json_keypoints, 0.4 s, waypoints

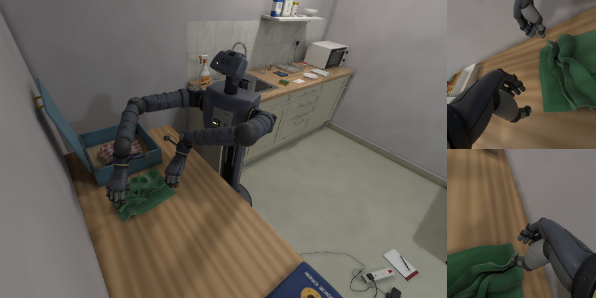R 695 -132 916, 1 0 -100, 87 49 1, 34, tips 15 22 125, 21 71 125, 4 72 125, -13 72 121, -27 74 109. L 505 -29 917, 3 0 -100, -99 -12 -3, 34, tips 15 -22 124, 21 -72 125, 4 -71 125, -13 -72 122, -28 -74 109. Base. Camera 1021 483 1690, -70 -35 -62, -51 86 9
{"right": {"points": [693.4, -132.4, 1036.3, 671.0, -145.0, 916.0, 718.3, -118.6, 916.6], "thumb": [15.0, 22.3, 124.6], "index": [20.7, 71.2, 125.3], "middle": [3.7, 71.7, 125.1], "ring": [-12.6, 72.2, 121.4], "little": [-27.2, 73.8, 109.4]}, "left": {"points": [501.0, -29.8, 1037.0, 477.7, -32.6, 916.2, 531.4, -26.3, 917.9], "thumb": [15.0, -22.3, 124.2], "index": [21.2, -71.7, 124.9], "middle": [4.4, -71.1, 125.3], "ring": [-12.6, -71.9, 122.0], "little": [-27.5, -74.1, 109.0]}, "base": [0.0, 0.0, 0.000]}

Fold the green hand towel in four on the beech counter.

{"right": {"points": [705.2, -134.0, 991.1, 682.6, -144.9, 870.6, 731.8, -122.1, 871.6], "thumb": [15.0, 22.0, 124.6], "index": [20.7, 71.1, 125.3], "middle": [3.7, 71.6, 125.1], "ring": [-12.7, 72.4, 121.5], "little": [-27.3, 73.7, 109.4]}, "left": {"points": [497.6, -57.6, 988.1, 475.4, -61.6, 867.2, 528.3, -52.3, 869.1], "thumb": [15.2, -22.4, 124.7], "index": [21.1, -71.8, 124.9], "middle": [4.4, -71.2, 125.3], "ring": [-12.6, -71.8, 122.0], "little": [-27.5, -73.6, 109.0]}}
